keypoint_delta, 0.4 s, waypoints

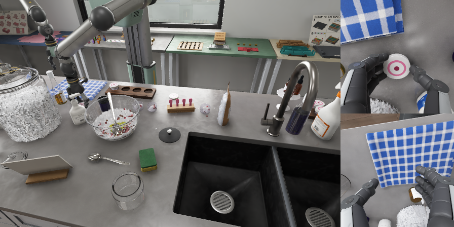R -708 541 1184, 0 100 0, 97 0 -26, 78, tips 0 -50 145, 23 46 147, 0 46 147, -23 47 147. L -538 670 964, 0 100 -1, 90 0 -44, 53, tips 0 35 144, 23 -26 146, 0 -36 146, -23 -28 147. Base. Camera 1597, -2 62 79, 100 3 0

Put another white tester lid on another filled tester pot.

R500500500496500501504500498t500500500i500500500m500500500r500500500 L501496499489499507516500494t500469489i500518495m500520496r500520494 B500500500
